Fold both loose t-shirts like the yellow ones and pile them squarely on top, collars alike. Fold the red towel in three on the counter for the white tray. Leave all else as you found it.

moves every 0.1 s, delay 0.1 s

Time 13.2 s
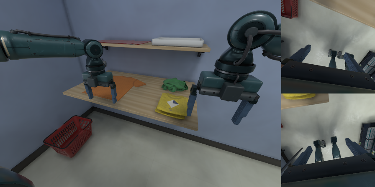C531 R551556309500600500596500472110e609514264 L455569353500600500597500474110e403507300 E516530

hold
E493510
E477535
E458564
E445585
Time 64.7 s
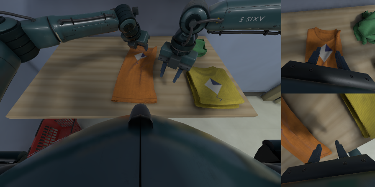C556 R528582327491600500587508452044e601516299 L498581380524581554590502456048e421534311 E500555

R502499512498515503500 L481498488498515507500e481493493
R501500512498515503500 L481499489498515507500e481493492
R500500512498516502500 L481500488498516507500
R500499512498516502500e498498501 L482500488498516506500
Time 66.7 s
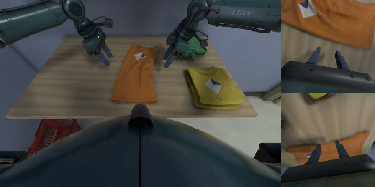C556 R528584352467594499493497400047e599522301 L461584355531595502492504400048e395534297 E500555

hold
R500500500 L500500500
hold
hold
hold
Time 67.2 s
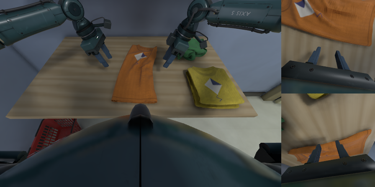C556 R528584353466594499490496401047e599522301 L460585355531595500489503401048e395534297 E500555

R497500501 L503500501500499501500
R493500503500500499500 L507500502500499502500
R489501504500499498500 L511501504500499503500
R486502505500499497500 L513502505500499503500
R484503505501499496500 L516503505500499503500
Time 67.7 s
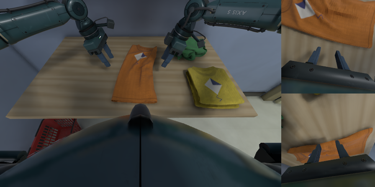C556 R525584354468595499490496401047e597522303 L463585356529596500490503401048e397533299 E500555

R483504506501499496500 L516504506500498504500
R483504506501499496500 L516505506500498504500
R485506506500499496503 L515506506500499503500
R487506505500499496500 L513507505500500503500
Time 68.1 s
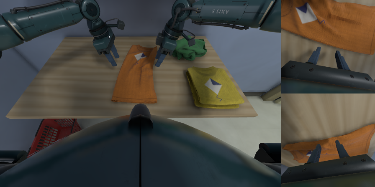C556 R518586356473596500491497400047e588521307 L470587358523597500492502400048e404533304 E500555

R488507505500500497500 L511508505500499503500
R489510505501500497500 L510510505500500502500
R491513504501500497500 L509513505500500502500
R493514503500500497500 L507514504500500502500
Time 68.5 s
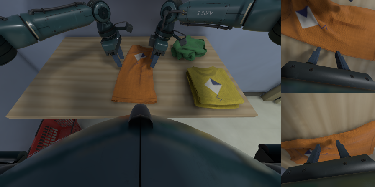C556 R513589358478598500492498400050e580522310 L475590360520598500493502400048e411534307 E500555

R494513503500500498500 L506513503
R495511502500500498500 L504511502500500501500
R498508501 L502508502
R499505500 L501504501
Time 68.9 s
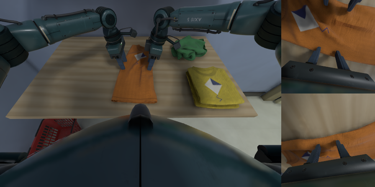C556 R510595359482598500492498400050e576525312 L477596362517598500493501400048e415537309 E500555

hold
R500500500500500500497
R500499500500500500509
R500499500500500500490
